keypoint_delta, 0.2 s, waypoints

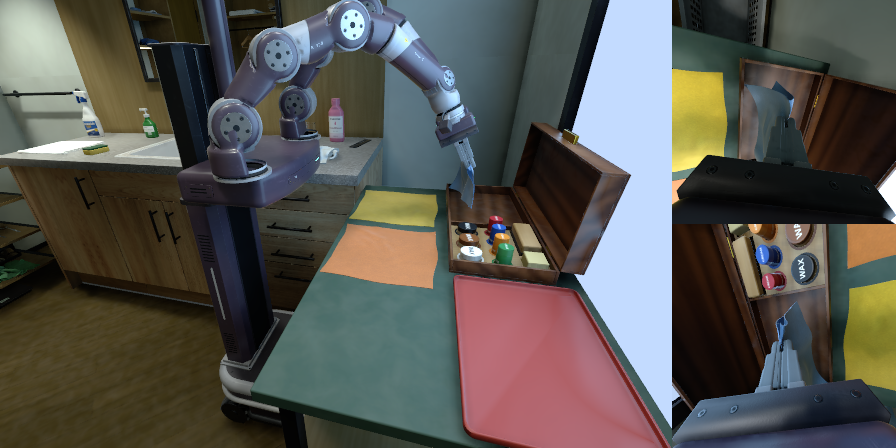R 347 256 835, 43 89 -13, -86 45 26, 3. L 391 260 993, 41 90 -13, 87 -43 -25, 2. Base. Camera 431, -2 45 89, 100 4 0

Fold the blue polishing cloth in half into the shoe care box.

R531508490518487497512495498 L532507490510493497519492495 B500500500
